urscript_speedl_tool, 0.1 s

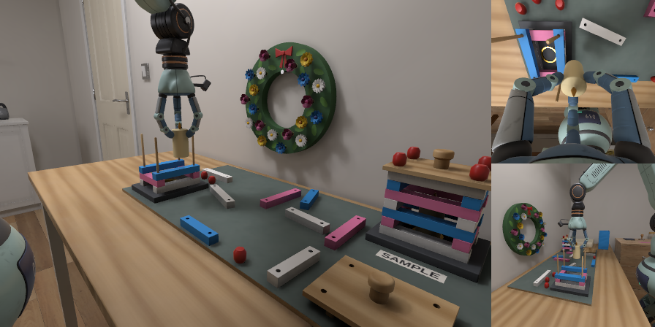R -167 98 686, 1 100 0, 26 0 -97, 34, tips 0 -25 146, 23 13 146, -20 12 146. Base. Camera 283, 0 25 97, 100 -1 0

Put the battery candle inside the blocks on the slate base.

speedl(in_tool([-0.082, -0.176, 0.066, 0.00, 0.00, 0.00]), a=5)
rq_move(221)
set_thumb([0.000, -0.028, 0.019])
set_index([0.030, 0.019, 0.020])
set_middle([-0.038, 0.019, 0.028])
set_base([0.000, 0.000, 0.00])
